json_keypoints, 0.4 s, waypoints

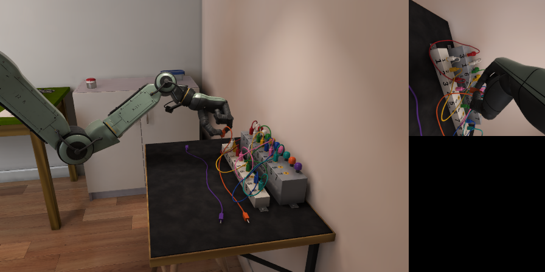R 764 68 134, 33 -56 -76, 93 31 17, 0, tips 22 42 128, 24 67 131, 8 54 75, -14 53 67. Base. Camera 443 -872 529, 24 90 -38, 97 -25 0
{"arm": {"points": [724.5, 135.6, 225.5, 754.5, 65.0, 132.7, 773.3, 71.3, 136.1], "thumb": [22.2, 41.6, 128.3], "index": [24.5, 67.2, 131.0], "middle": [8.3, 54.4, 74.7], "ring": [-13.8, 52.6, 66.5]}, "base": [0.0, 0.0, 0.000]}

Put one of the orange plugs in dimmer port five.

{"arm": {"points": [737.5, 98.9, 197.6, 778.5, 7.4, 130.9, 796.7, 16.0, 133.4], "thumb": [25.3, 59.2, 119.3], "index": [28.1, 49.9, 119.5], "middle": [8.3, 54.5, 75.2], "ring": [-13.8, 52.5, 66.9]}, "base": [0.0, 0.0, 0.001]}
